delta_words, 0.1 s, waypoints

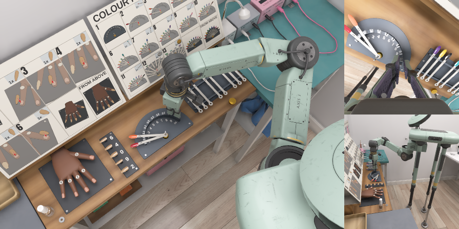R 18 971 454, 0 100 0, 40 0 92, 10. Base. Camera 1048, 1 91 41, 100 -1 0

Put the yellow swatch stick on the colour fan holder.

R right 26 away 23 cw 9 open 1 B500501500
